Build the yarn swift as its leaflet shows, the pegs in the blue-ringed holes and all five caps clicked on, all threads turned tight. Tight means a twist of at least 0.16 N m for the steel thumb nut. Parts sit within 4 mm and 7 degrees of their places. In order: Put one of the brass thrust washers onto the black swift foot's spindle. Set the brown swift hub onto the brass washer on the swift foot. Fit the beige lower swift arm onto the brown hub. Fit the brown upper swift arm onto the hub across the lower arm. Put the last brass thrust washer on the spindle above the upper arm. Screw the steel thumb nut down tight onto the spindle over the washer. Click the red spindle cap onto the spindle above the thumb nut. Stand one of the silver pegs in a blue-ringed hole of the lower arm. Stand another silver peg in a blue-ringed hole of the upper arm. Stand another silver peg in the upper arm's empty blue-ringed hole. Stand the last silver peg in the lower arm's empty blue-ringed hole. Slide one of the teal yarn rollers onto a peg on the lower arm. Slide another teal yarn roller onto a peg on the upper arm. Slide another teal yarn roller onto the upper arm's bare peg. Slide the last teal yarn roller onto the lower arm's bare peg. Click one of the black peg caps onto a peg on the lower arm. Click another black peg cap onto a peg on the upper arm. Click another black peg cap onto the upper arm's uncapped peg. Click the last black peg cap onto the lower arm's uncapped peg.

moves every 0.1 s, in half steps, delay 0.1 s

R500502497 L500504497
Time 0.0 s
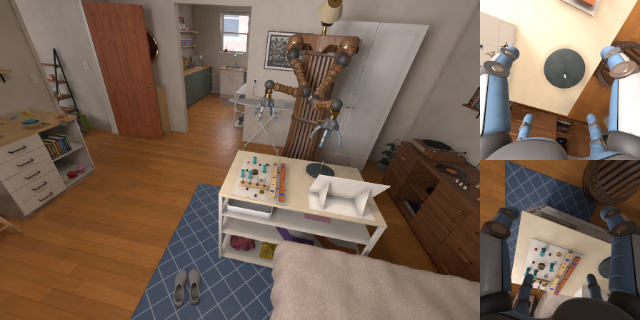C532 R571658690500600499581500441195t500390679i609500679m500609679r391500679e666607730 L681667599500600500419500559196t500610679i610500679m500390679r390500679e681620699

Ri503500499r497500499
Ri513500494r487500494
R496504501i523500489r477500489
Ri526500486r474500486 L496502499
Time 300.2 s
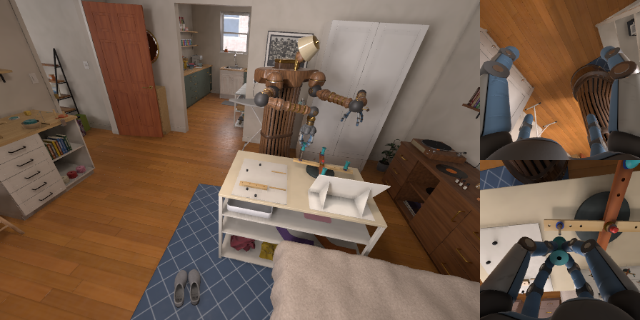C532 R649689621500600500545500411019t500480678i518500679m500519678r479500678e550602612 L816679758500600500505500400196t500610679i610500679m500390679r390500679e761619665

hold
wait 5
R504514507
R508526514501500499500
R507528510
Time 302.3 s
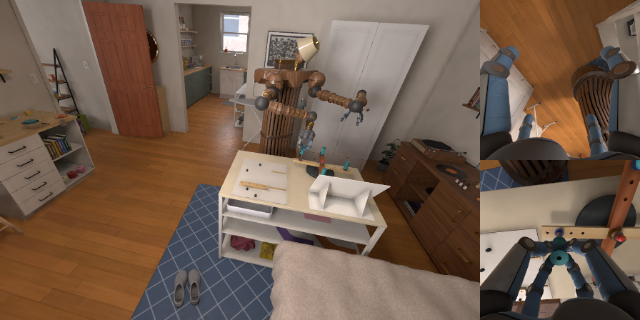C532 R650699623500600500545500411019t500480678i518500678m500519678r479500678e551609611 L816679758500600500505500400196t500610679i610500679m500390679r390500679e761620665

R500516497
R500528497
R501538496
R501544496
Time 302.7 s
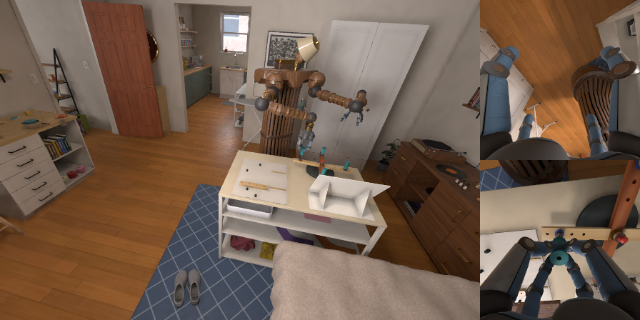C532 R650702623500600500545500411019t500480678i518500678m500519678r479499678e551612611 L816679758500600500505500400196t500610679i610500679m500390679r390500679e761620665

R500542497e490504504
R501534496e490496504
R500526497 Le530486519
R500518497i483502491m499485492r518499490
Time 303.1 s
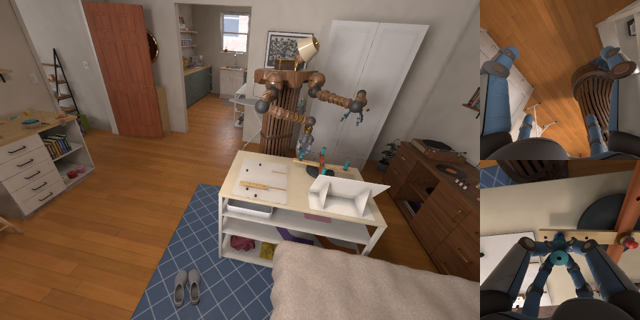C532 R650711623500600501545500411019t500480678i518500678m500519678r479499678e552615611 L815680758500600500505500400196t500610679i610500679m500390679r390500679e761621665

R501514496
R501516499
hold
R500504497
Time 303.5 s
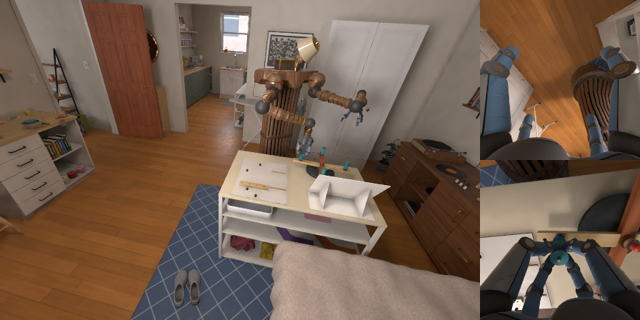C532 R650713623500600500545500411019t500480678i518500679m500519678r479500678e553616610 L816679758500600500505500400196t500610679i610500679m500390679r390500679e761620665

R500504497
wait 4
R500504497
hold
hold
R501504496
hold
Rt500506497i491501495m499492496r509500495
R500504497t500499500i499500500m500499500r501500500
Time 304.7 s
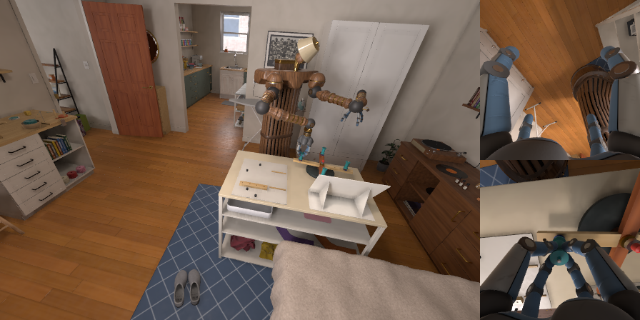C532 R650713623501600500545500411020t500480678i518500679m500519679r479500678e553616610 L816679758500600500505500400196t500610679i610500679m500390679r390500679e761620665

R500506497i501500500m500501500r499500500
Rt500499500i501500500m500501500r499500500
R501502496t500498499i502500499m500502499r498500499
Ri503500499m500503499r498500499
R500502497t500491500i512500499m500510500r491500500
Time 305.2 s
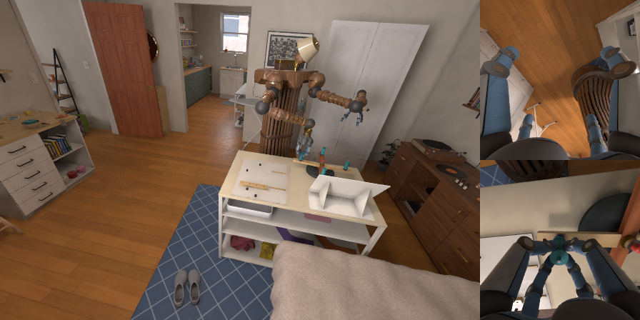C532 R650713623501600500545500411025t500477678i520500679m500521678r477500678e553616610 L816679758500600500505500400196t500610679i610500679m500390679r390500679e761620665

Rt500489501i514500500m500512501r490500501
Ri511500501m500510501
hold
Rr498500500
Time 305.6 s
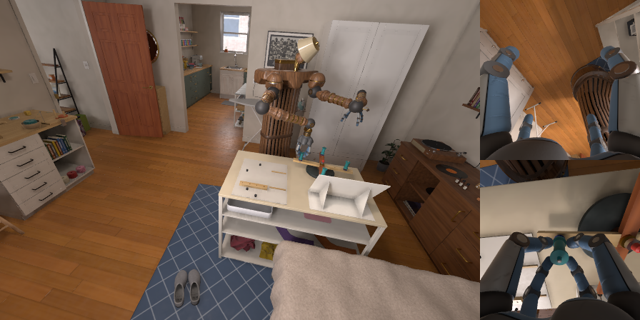C532 R650713623501600500545500411047t500466678i533500679m500533679r467500679e553616611 L816679758500600500505500400196t500610679i610500679m500390679r390500679e761620665

R501494496t500504500i495500500m500495500r505500500
R501476496
R489462497t500504501i495500500m500495500r505500500
R467456498t500504501i495500500m500495500r505500500
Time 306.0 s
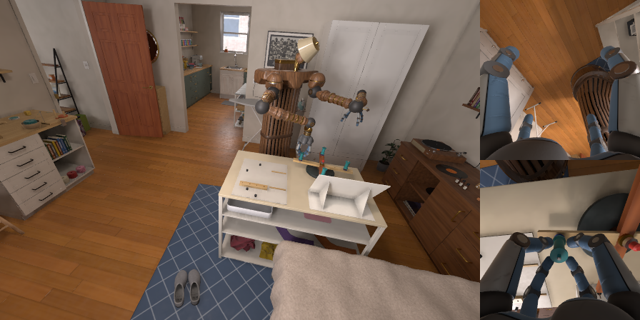C532 R650709623501600500545500411040t500470678i530500679m500529679r471500679e551613611 L816679758500600500505500400196t500610679i610500679m500390679r390500679e761620665

R439466498t500505500i496500500e423450533
R412488497t500504498i495500498m500495498r505500498e401454548
R395506497t500508496i487500494m500487494r513500494
R390514497t500500501i499500500m501500500r500501500
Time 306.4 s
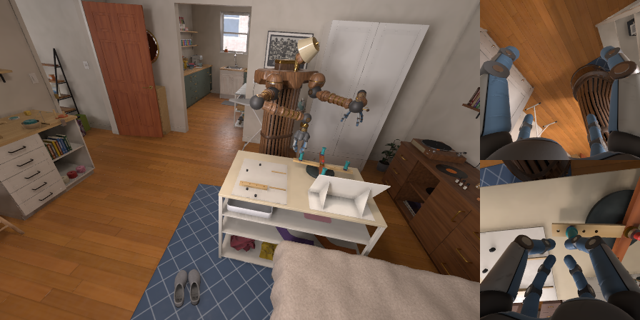C532 R635703623501600500545500411029t500475678i524500678m500524678r476500678e533607619 L816679758500600500505500400196t500610679i610500679m500390679r390500679e761620665

R393520497t500498502i503500502m500504502r496500502e386478579
R395522497m500506503e393472586
R394524498e398472593
R394526498
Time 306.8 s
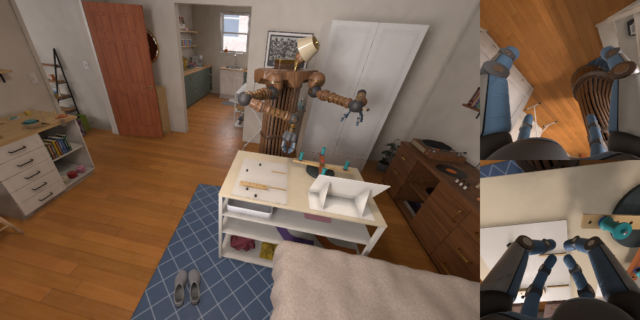C532 R611707624501600500545500411030t500475679i524500679m500525679r475500679e513606635 L815680758500600500505500400196t500610679i610500679m500390679r390500679e761620665

R394524498
R395530499500500503500e413476608
R397530498e420470610
R400532498e429474613
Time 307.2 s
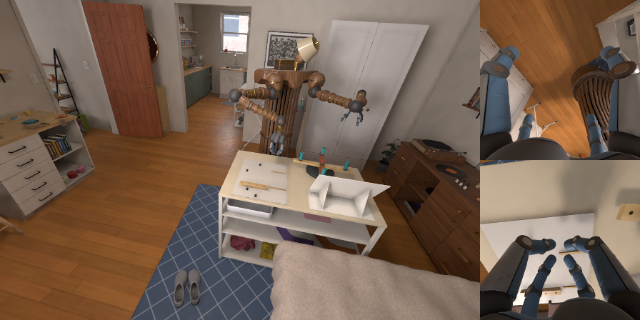C532 R587713624500600500545500411031t500475679i525500679m500525679r475500679e497604652 L815679758500600500505500400196t500610679i610500679m500390679r390500679e761620665

R407534497e436480609
R415536497e444482600
R431538495e456486586
R451548498e464502572
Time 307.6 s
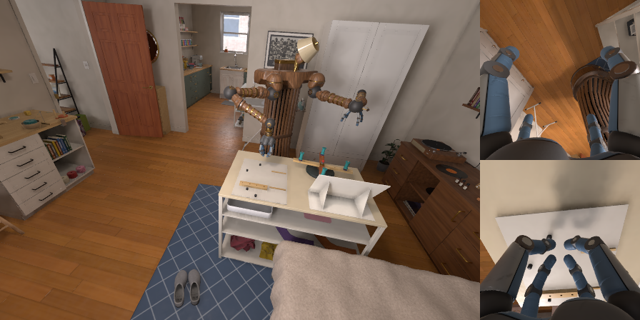C532 R567719624500600500545500411031t500475679i525500679m500525679r475500679e489605666 L815679758500600500505500400196t500610679i610500679m500390679r390500679e761620665

R472546497e471506556
R489538497e479506544
R499534499e483500534
R501524496e484496535
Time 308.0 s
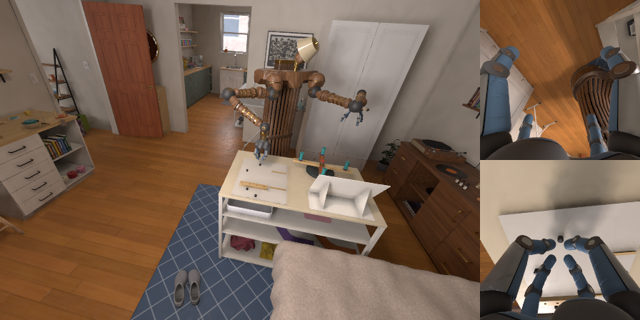C532 R562729624500600501545500411031t500475679i525500679m500525679r475500679e488610667 L815679757500600500505500400196t500610679i610500679m500390679r390500679e761620665

R500514497e484490535
R501508499
R500502497
hold
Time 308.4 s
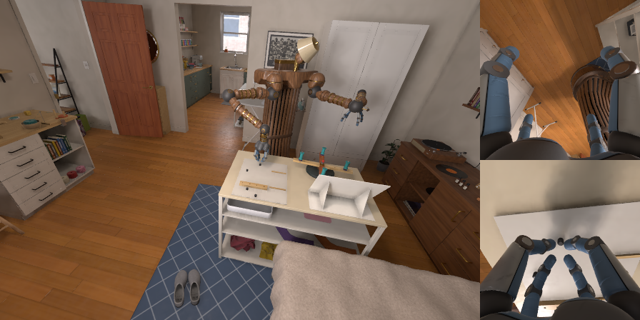C532 R562731624500600500545500411031t500475679i525500679m500525679r475500679e488611667 L815679757500600500505500400196t500610679i610500679m500390679r390500679e761620665

hold
hold
R501514496
R503526494
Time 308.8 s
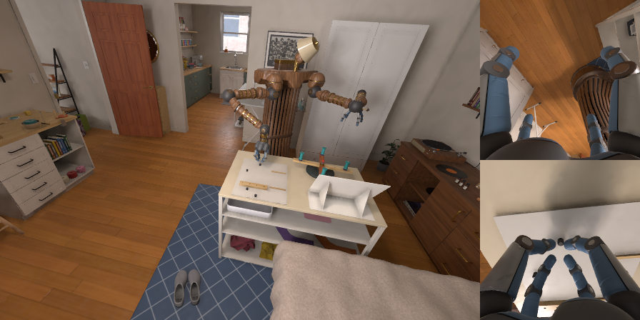C532 R562732624500600500545500411031t500475679i525500679m500525679r475500679e488612667 L815679757500600500505500400196t500610679i610500679m500390679r390500679e761620665

R504534496
R501536496
R500534497
R500528497
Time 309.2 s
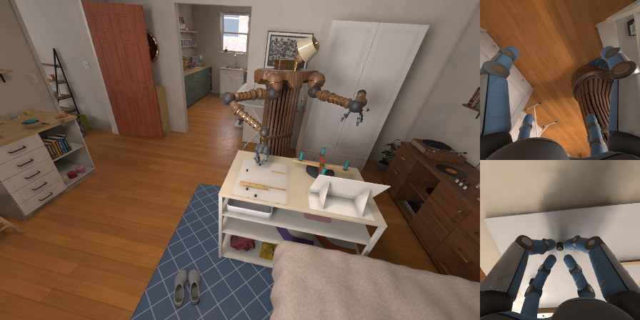C532 R562739624500600501545500411031t500475679i525500679m500525679r475500679e489618666 L815679757500600500505500400196t500610679i610500679m500390679r390500679e761620665

R500522497
R501518499
R501514499
R500510497
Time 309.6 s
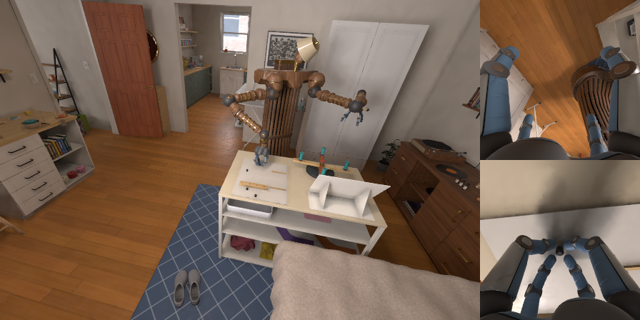C532 R562742624500600500545500411031t500475679i525500679m500525679r475500679e489621665 L815679757500600500505500400196t500610679i610500679m500390679r390500679e761620665

R500508497
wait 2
Rt500503500i498500500m500497500r502500500
Rt500505500i495500500m500495500r505500500
Rt500505500
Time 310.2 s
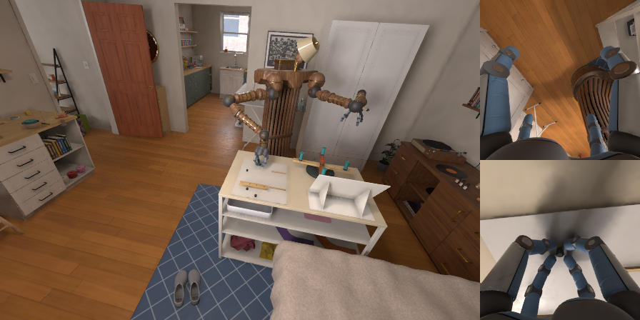C532 R562743624500600500545500411028t500476679i524500679m500524679r476500679e489621665 L815679757500600500505500400196t500610679i610500679m500390679r390500679e761620665

Rt500505500i495500500m500495500r505500500
Rt500505500i495500500m500495500r505500500
Rt500505500i495500500m500495500r505500500
Rt500505500i495500500m500495500r505500500
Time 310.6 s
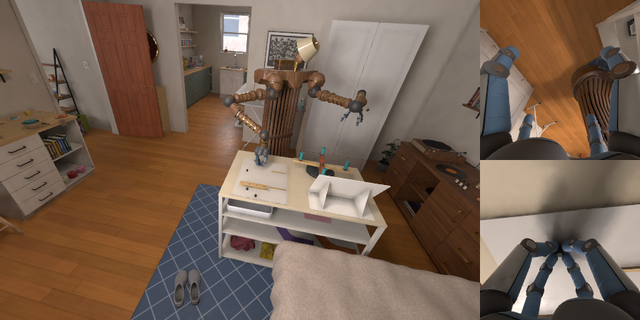C532 R562743624500600500545500411016t500483679i518500679m500518679r481500679e489621665 L815679757500600500505500400196t500610679i610500679m500390679r390500679e761620665

R500504497t500502499i498500499m500498499r502500499
Rt500509495i488500493m500487493r512500493
Rt500516490i478500486m500477485r523500485
Rt500520487i472500481m500470480r529500480
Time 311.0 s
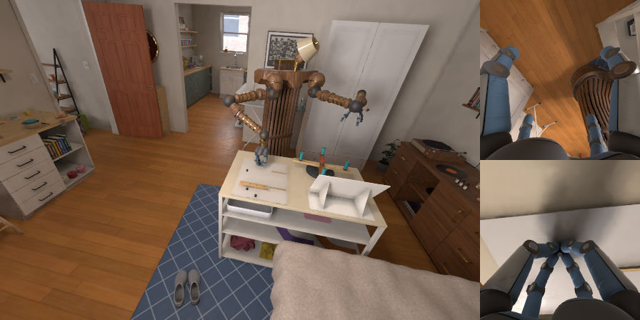C532 R562743624500600500545500411012t500485679i515500679m500516679r483500679e489621665 L815679757500600500505500400196t500610679i610500679m500390679r390500679e761620665

Rr528500481
hold
hold
R501486496
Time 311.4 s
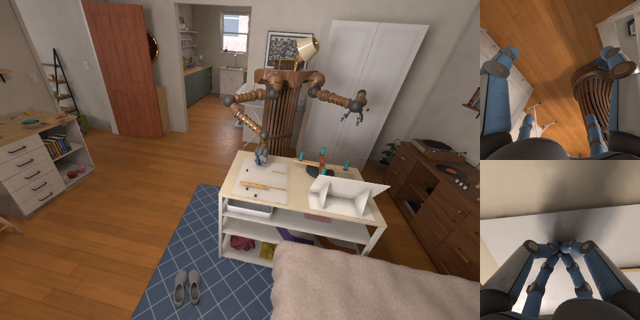C532 R562743624500600500545500411011t500485678i515500678m500516679r484500678e489621665 L815679757500600500505500400196t500610679i610500679m500390679r390500679e761620665

R504466496
R517448494
R535438493500500500500
R559436486
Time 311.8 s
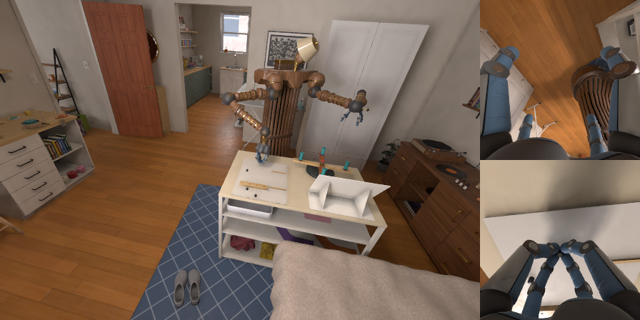C532 R566732623500600500545500411011t500485678i515500678m500516679r484500678e490615664 L815679758500600500505500400196t500610679i610500679m500390679r390500679e761620665

R578442482e516452473
R591450478e526458458
R596456478e530474456
R599464478e536486454
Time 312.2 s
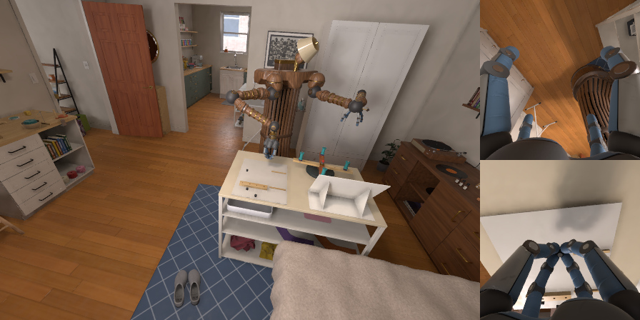C532 R585719619500600500545500411011t500485678i515500678m500516679r484500678e499610649 L815679757500600500505500400196t500610679i610500679m500390679r390500679e761620665

R601470479e537486452
R601474479e546486449
R602478478m498471480e551490449
R603478477e557488449
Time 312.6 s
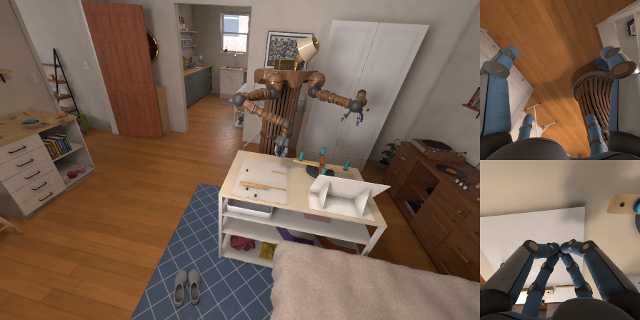C532 R607713615499600500545500411011t500485678i515500678m500516679r484500678e514611633 L815679758500600500505500400196t500610679i610500679m500390679r390500679e761620665

R603478477
R603480477
R605482478
R605480478e570480459
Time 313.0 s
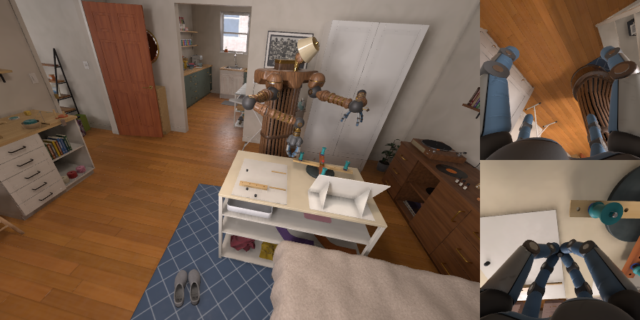C532 R629707611499600500545501411011t500485678i515500678m500516679r484500678e533612619 L815679757500600500505500400196t500610679i610500679m500390679r390500679e761620665

R603480477e571478464
R603480477e572482468
R605480478e571482472
R605478478e577476475
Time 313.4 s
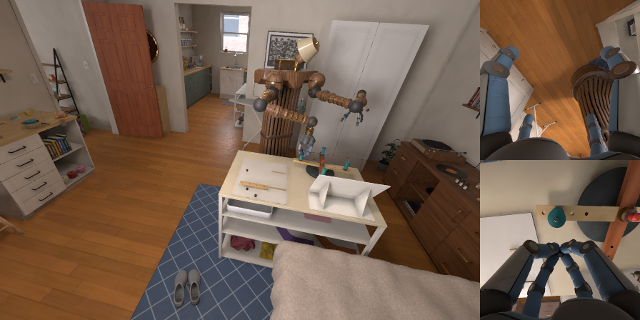C532 R652702606499600500545501411011t500485678i515500678m500516679r484500678e554612610 L816679758500600500505500400196t500610679i610500679m500390679r390500679e761620665

R603478477
R603480477
R602482478e575478488
R603480477i474501483r528501482e581474491
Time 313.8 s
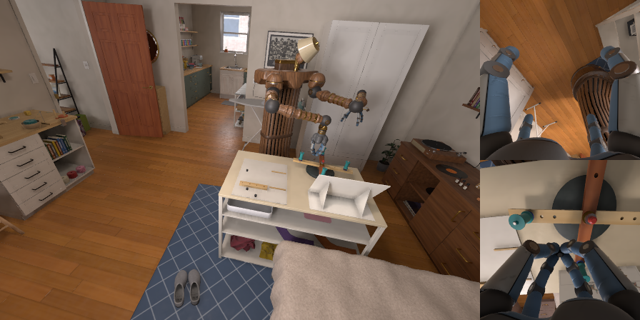C532 R675697602499600501545501411011t500485678i515500678m500516679r484500678e575611605 L816680758500600500505500400196t500610679i610500679m500390679r390500679e761620665

R603478477e579476495
R603478477e578474499
R603484477e581478502
R605482475e582478506
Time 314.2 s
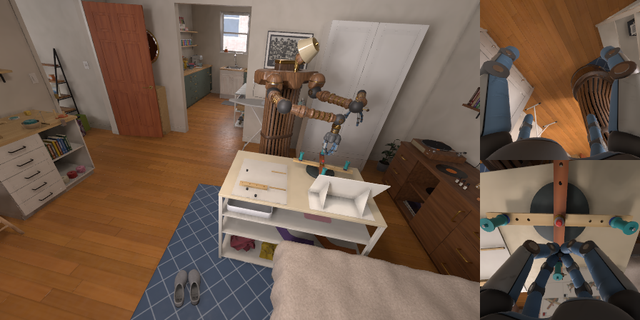C532 R697692598499600501545501411011t500485678i515500678m500516679r484500678e598611605 L816679758500600500505500400196t500610679i610500679m500390679r390500679e761620665

R603486477e582480512
R603492477e582484515
R602492475e581482519
R593500478e573482520
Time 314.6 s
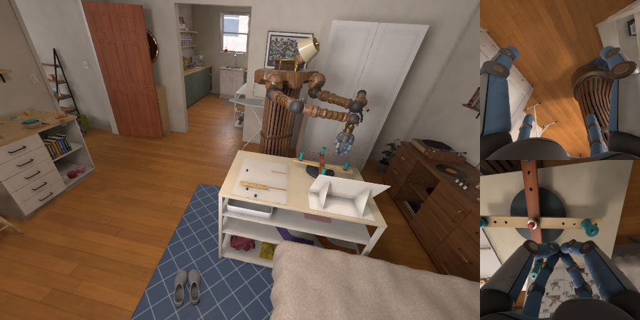C532 R720689594499600501545501411011t500485678i515500678m500516679r484500678e621611609 L816679757500600500505500400196t500610679i610500679m500390679r390500679e761619665

R582514481 Le528492517
R569518479
R554532483e530496513
R534530486
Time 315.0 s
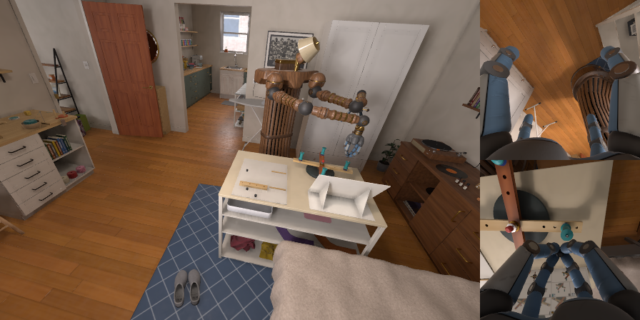C532 R735692591499600501545501411011t500485678i515500678m500516679r484500678e638615616 L816680758500600500505500400196t500610679i610500679m500390679r390500679e761620665

R516532490
R506526492
R503518494
R503512494
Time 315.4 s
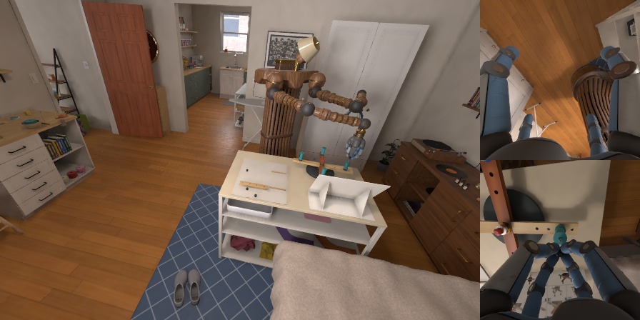C532 R736697591500600500545500411011t500485678i515500678m500516679r484500678e640618617 L816679758500600500505500400196t500610679i610500679m500390679r390500679e761620665

R503508494
R503506494
hold
Ri475500483r528502481
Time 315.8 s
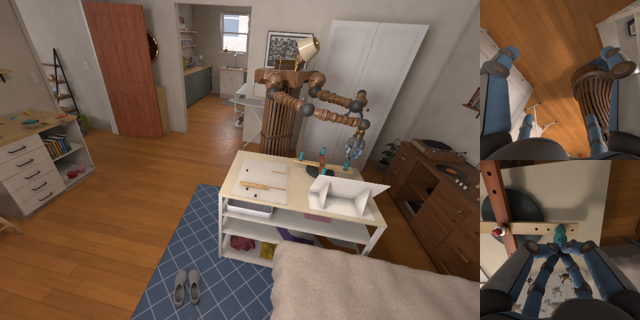C532 R736698591500600500545500411011t500485678i515500678m500516679r484500678e640619617 L816680758500600500505500400196t500610679i610500679m500390679r390500679e761620665

hold
hold
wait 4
R507512504
R513522513
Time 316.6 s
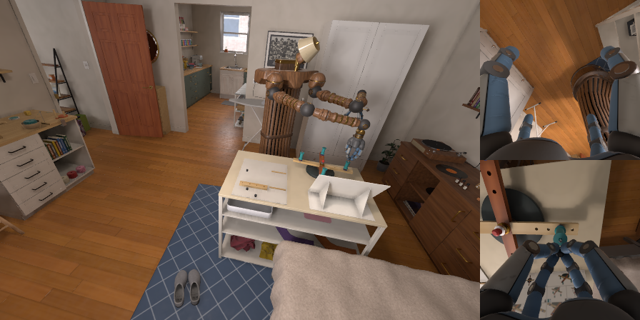C532 R736698591500600500545500411011t500485678i515500678m500516679r484500678e640619617 L816680758500600500505500400196t500610679i610500679m500390679r390500679e761620665

R510524510
R506518500
R503514494
R503512494
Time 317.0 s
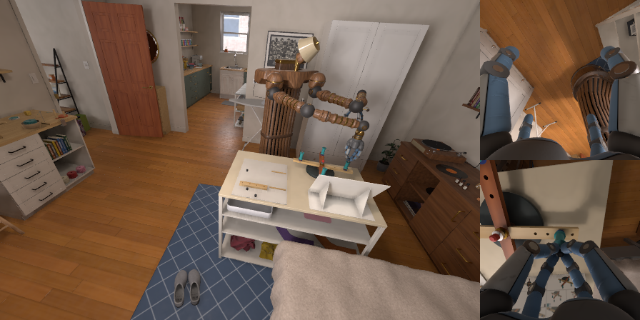C532 R737702593500600500545500411011t500485678i515500678m500516679r484500678e641621617 L816680758500600500505500400196t500610679i610500679m500390679r390500679e761620665

R503512494
R504514496
R504514496
R504516496
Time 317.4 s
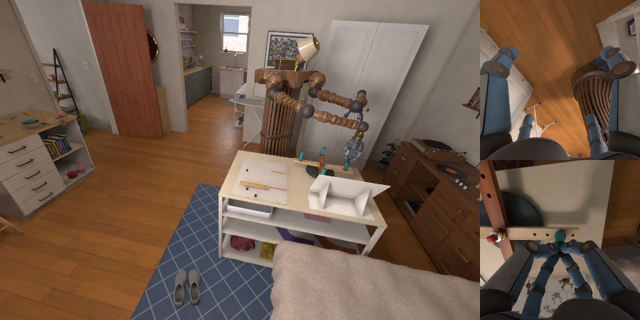C532 R737704593500600500545500411011t500485678i515500678m500516679r484500678e641622618 L816680758500600500505500400196t500610679i610500679m500390679r390500679e761620665

R503514494e477478486
R503512494e476478487
R503510494e476480487
hold
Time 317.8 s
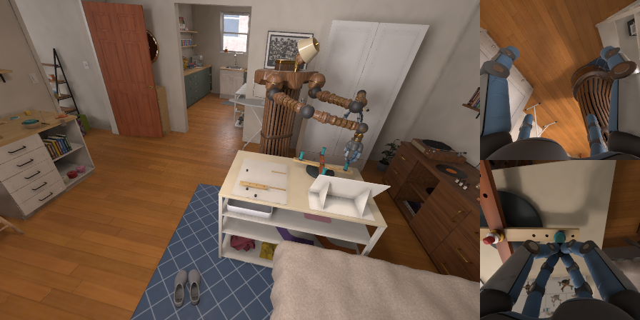C532 R737706593500600500545500411011t500485678i515500678m500516679r484500678e641622618 L816679758500600500505500400196t500610679i610500679m500390679r390500679e761620665

hold
hold
hold
R501510496
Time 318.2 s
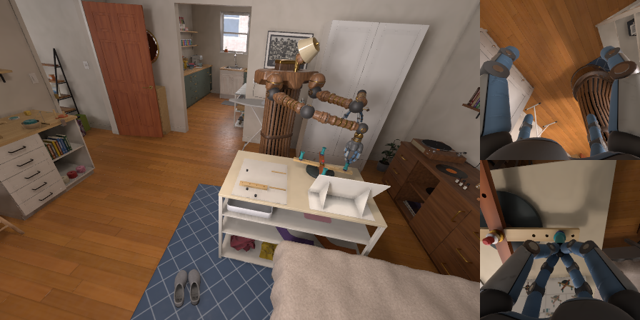C532 R737707593500600500545500411011t500485678i515500678m500516679r484500678e641623618 L816679758500600500505500400196t500610679i610500679m500390679r390500679e761620665

R503514494
R504516496
R504516496
R503518494
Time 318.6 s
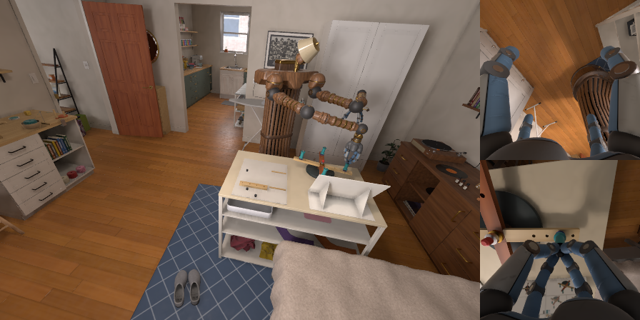C532 R737708593500600500545500411011t500486678i515500678m500516679r484500678e641624618 L816679758500600500505500400196t500610679i610500679m500390679r390500679e761620665

R503520494
R503520494
R501522493
R500524494t499518489i476500484m498470479
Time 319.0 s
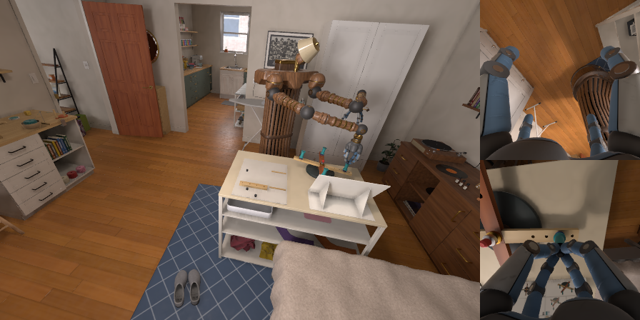C532 R738709593500600500545500411011t500486678i515501678m500516679r484500678e642625618 L816680758500600500505500400196t500610679i610500679m500390679r390500679e761620665

hold
R500516494t500518488i473499482m500471481r528499482
R500512494
R500508494
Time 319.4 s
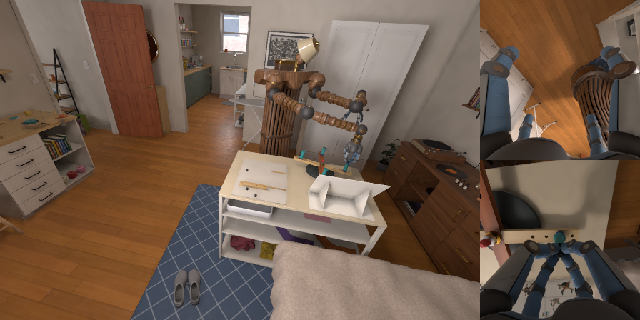C532 R738710593500600500545500411011t500486678i515500678m500516678r484500678e642625618 L816680758500600500505500400196t500610679i610500679m500390679r390500679e761621665

R500504494
R503500494
R503498494
R501494496
